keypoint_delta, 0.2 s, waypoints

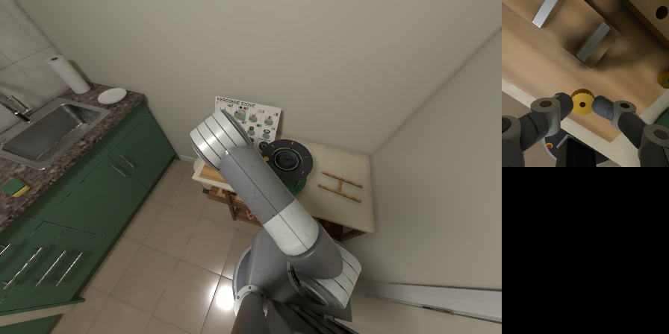R -111 817 525, 4 100 2, 94 -5 35, 19, tips 0 -25 175, 30 107 171, 0 17 178, -30 108 169. Base. Camera 1709, 0 84 54, 100 0 0

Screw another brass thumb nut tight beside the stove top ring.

R502436500514499505486501495t500518493i500502499m500472487r500492505 B500500500
